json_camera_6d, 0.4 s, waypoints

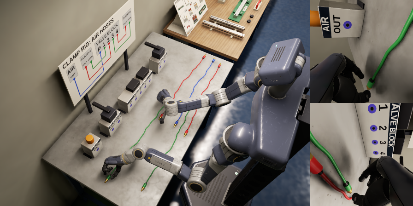R 77 -28 1627, 42 -6 91, -80 -51 33, 15, tips 15 25 125, 15 68 125, 6 43 74, -10 40 66, -21 39 59. L -235 367 1355, -36 91 22, 87 41 -28, 16, tips 15 -25 124, 15 -68 125, 6 -44 74, -10 -40 66, -21 -39 59. Base. Camera 1357, 2 -57 -82
{"right": {"position": [0.077, -0.028, 1.627], "rotation": [-0.442, 0.860, 0.256, -0.795, -0.507, 0.333], "gripper": 0.015, "thumb": [0.015, 0.025, 0.125], "index": [0.015, 0.068, 0.125], "middle": [0.006, 0.043, 0.074], "ring": [-0.010, 0.040, 0.066], "little": [-0.021, 0.039, 0.059]}, "left": {"position": [-0.235, 0.367, 1.355], "rotation": [0.343, -0.096, 0.935, 0.868, 0.412, -0.276], "gripper": 0.016, "thumb": [0.015, -0.025, 0.124], "index": [0.015, -0.068, 0.125], "middle": [0.006, -0.044, 0.074], "ring": [-0.010, -0.040, 0.066], "little": [-0.021, -0.039, 0.059]}, "base": [0.000, 0.000, 0.000]}

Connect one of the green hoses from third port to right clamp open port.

{"right": {"position": [0.080, -0.013, 1.642], "rotation": [-0.448, 0.857, 0.253, -0.794, -0.512, 0.328], "gripper": 0.010, "thumb": [0.015, 0.030, 0.124], "index": [0.015, 0.064, 0.125], "middle": [0.006, 0.043, 0.073], "ring": [-0.010, 0.040, 0.064], "little": [-0.021, 0.039, 0.058]}, "left": {"position": [-0.235, 0.367, 1.355], "rotation": [0.343, -0.096, 0.935, 0.868, 0.412, -0.276], "gripper": 0.016, "thumb": [0.015, -0.025, 0.124], "index": [0.015, -0.068, 0.125], "middle": [0.006, -0.044, 0.074], "ring": [-0.010, -0.040, 0.066], "little": [-0.021, -0.039, 0.059]}, "base": [0.000, 0.000, 0.000]}
